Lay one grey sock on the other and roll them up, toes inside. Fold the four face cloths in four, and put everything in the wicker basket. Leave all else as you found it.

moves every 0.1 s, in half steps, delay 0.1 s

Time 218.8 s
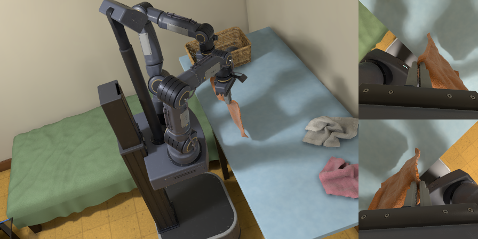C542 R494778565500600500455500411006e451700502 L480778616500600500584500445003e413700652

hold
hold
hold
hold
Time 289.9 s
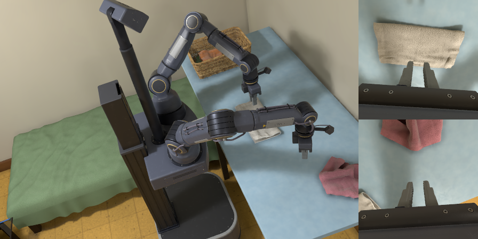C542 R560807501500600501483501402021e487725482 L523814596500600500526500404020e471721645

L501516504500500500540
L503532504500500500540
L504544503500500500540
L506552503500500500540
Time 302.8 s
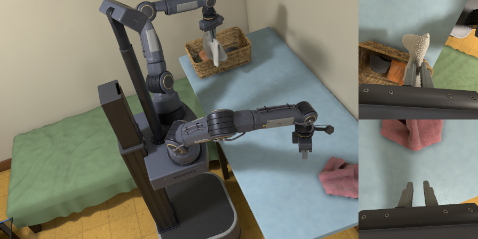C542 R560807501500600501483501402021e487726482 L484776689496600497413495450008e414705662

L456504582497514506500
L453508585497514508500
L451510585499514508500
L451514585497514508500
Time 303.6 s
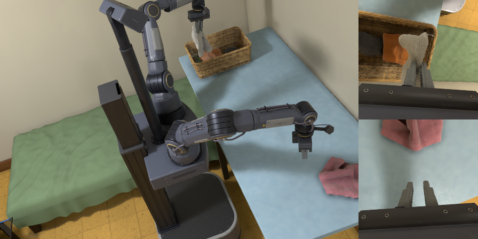C542 R560807501500600501483501402021e487726482 L466781721484599495407483469008e416712673

L482534531496510515500
L488544518495506523500
L491554509493502525500
L493558505493500523500
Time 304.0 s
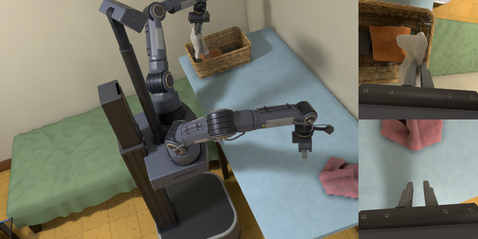C542 R560807501500600501483501402021e487726482 L463789727471596492408470475008e421718681

L494552501494500519500
L496536499498500512500
L496516499499500506500
hold
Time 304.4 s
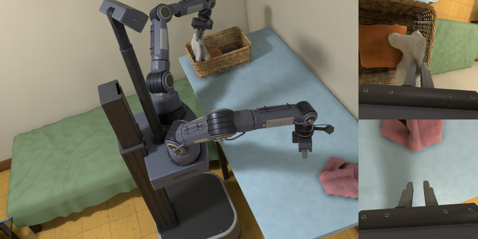C542 R560807501500600501483501402021e487726482 L462799728460591489412459476008e427725686

hold
hold
hold
L500506498500500502500e501510508
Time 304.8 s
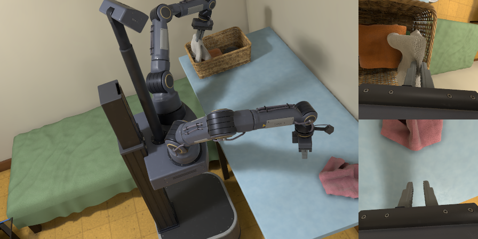C542 R560807501500600501483501402021e487726482 L462800728460591489412458476008e427725687

L500516500501500504500
L504526501499500506500
L508532501499500508500
L514536502499500508500
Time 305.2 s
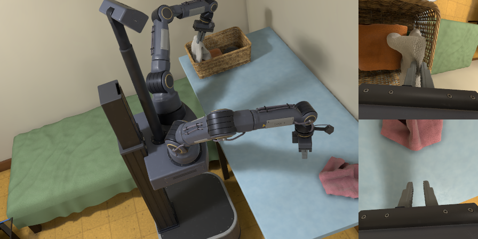C542 R560807501500600501483501402021e487726482 L463804728457590488414456477008e428728688

L521536503499500508500
L529532506497500508500
L536528509497500508500
L540528511499500506500
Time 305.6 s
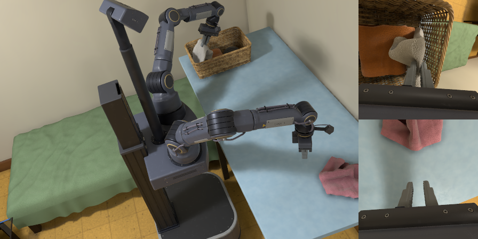C542 R560807501500600501483501402021e487726482 L469811729452587487416450477008e436736692

L540528509499500506500
L538530509499500506500
L534534510499502506500
L529538508
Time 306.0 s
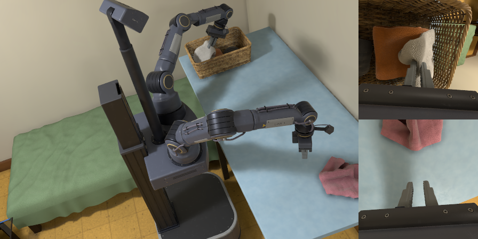C542 R560807501500600501483501402021e487726482 L477818732448584486419446478008e447747694

L525540505501500504500
L517538504
L510534503
L506528501
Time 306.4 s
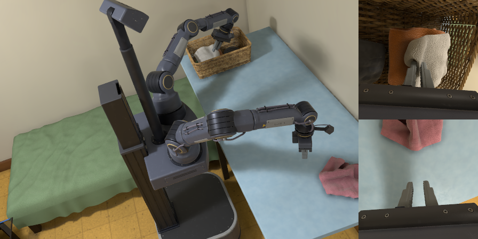C542 R560807501500600501483501402021e487726482 L482826733446583486420444478008e455758694

L502520500
L500512500
hold
hold
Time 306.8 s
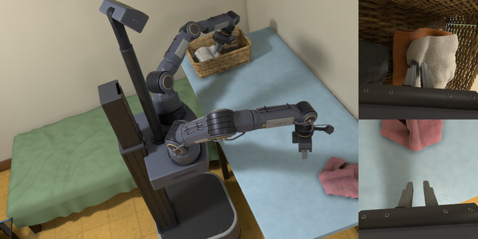C542 R560807501500600501483501402021e487726482 L483830733445583486420444478008e456761694

hold
L498500498500500498518
hold
hold
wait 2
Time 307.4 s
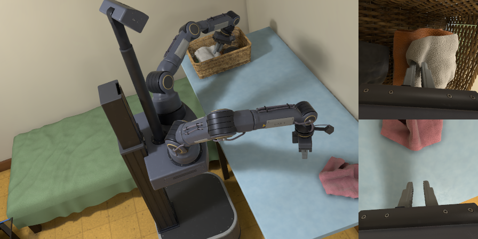C542 R560807501500600501483501402021e487726482 L483830733446583486420444478018e456761694

hold
hold
hold
hold
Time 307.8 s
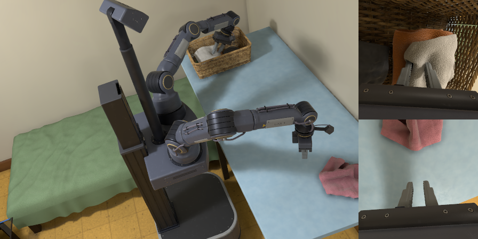C542 R560807501500600501483501402021e487726482 L483830733446583486420444478026e456761694

hold
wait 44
L508490503
L519480506
L523470505
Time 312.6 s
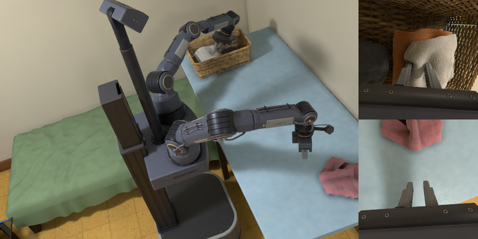C542 R560807501500600501483501402021e487726482 L484829734446583486420444478026e457762694

L521460505501500496500
L512454500504500483500
L501448494507500473500
L492446489508500467500
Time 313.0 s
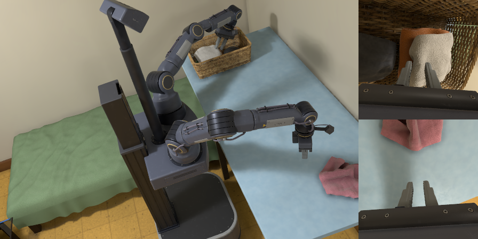C542 R560807501500600501483501402021e487726482 L489822735450586487417449478026e459760692

L490448487509500464500e410406504
L485448492508500467500
L479446497508500469500
L470446504507500473500
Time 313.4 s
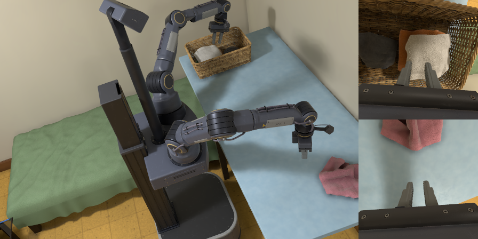C542 R560807501500600501483501402021e487726482 L487811733473596493407472475026e440739693

L459448509505498475500
L455454512505498477500
L455458514505500479500
L463468511504500485500
